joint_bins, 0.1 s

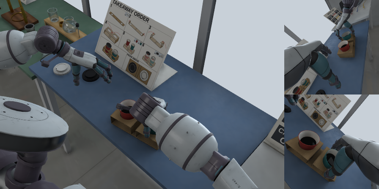R joints 121 47 -80 132 56 -85 72, 636 -61 80, 0 0 -100, 98 22 0, 94, tips 21 1 153, 30 115 154, 6 115 155. L joints 99 78 -49 127 98 -57 -6, 617 245 149, 12 -14 -98, -59 79 -18, 119, tips 22 13 152, 30 -127 154, 6 -126 154. Torso joints 270. Base. Camera 9 -501 1067, 54 42 -73, 62 -79 0

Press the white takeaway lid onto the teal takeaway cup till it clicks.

130 128 130 128 132 126 127 202 128 128 128 128 128 128 128 128 128 126 132 129 125 132 129 122 219 128 124 127 128 131 127 128 130 128 128 128 128 128
